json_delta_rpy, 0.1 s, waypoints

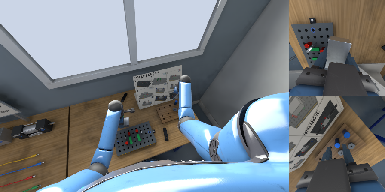R 536 -423 103, 0 0 -100, -59 -80 0, 37. L 449 47 121, 0 0 -100, 98 -18 0, 57. Base. Camera 101 -20 900, 55 -16 -82, -27 -96 0

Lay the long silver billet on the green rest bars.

{"right": {"position": {"x": -0.6, "y": -0.1, "z": 0.3}, "rotation": {"roll": 0.0, "pitch": -0.2, "yaw": 0.1}}, "left": {"position": {"x": -44.4, "y": -25.9, "z": 17.7}, "rotation": {"roll": 0.0, "pitch": 0.0, "yaw": 5.5}, "grip": 0.50}, "base": {"forward": -0.2, "left": -0.3, "turn_left": 0.0}}
